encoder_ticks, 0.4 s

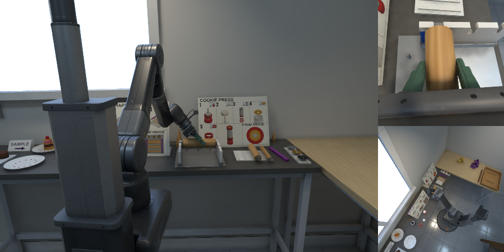R joints 4 50 92 -58 54 -62, 576 -224 79, -3 -69 -73, -98 -12 16, 49. Torso joints 480. Base. Camera -648 -303 496, 96 12 -26, 12 -99 -2
2092,2622,3090,1393,2666,1339,49,480,0,0,2048

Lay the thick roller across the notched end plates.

2089,2640,3095,1364,2668,1374,63,480,0,0,2048
